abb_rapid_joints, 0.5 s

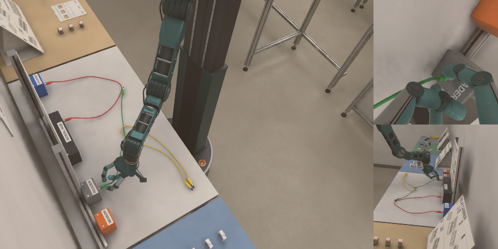R joints -30 25 64 -4 -85 39, 574 203 903, 71 -11 -70, 69 -10 72, 32, tips 0 30 107, 19 11 153, -19 11 152. Torso joints 811. Base. Camera 801 755 2256, -42 -35 -84, -75 65 10
MoveAbsJ [-30.2,25.3,64.2,-3.8,-84.9,39.0], vmax, fine, tool0;
g_MoveTo 32.4;
Set_thumb [0.0,29.7,106.7];
Set_index [18.7,10.8,153.0];
Set_middle [-19.3,11.1,152.3];
Set_torso [811.0];
Set_base [0.0,0.0,0.0];

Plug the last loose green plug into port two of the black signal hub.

MoveAbsJ [-31.7,18.7,81.3,-5.0,-96.2,49.3], vmax, fine, tool0;
g_MoveTo 31.7;
Set_thumb [0.0,29.9,106.7];
Set_index [18.5,10.7,153.0];
Set_middle [-19.7,11.5,152.2];
